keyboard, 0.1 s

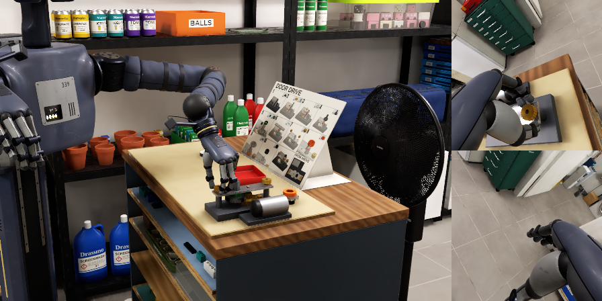R -373 284 910, 0 100 0, 82 0 -58, 96, tips 15 -12 123, 21 106 124, 4 106 125, -13 107 122, -28 104 102. L -20 497 1312, -1 100 1, -68 -1 74, 30, tips 14 -24 124, 23 -69 125, 6 -69 125, -10 -42 59, -22 -41 53. Base. Camera 590, 0 29 96, 100 0 0

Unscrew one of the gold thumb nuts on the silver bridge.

L> w1 e9 little -1 -1 0
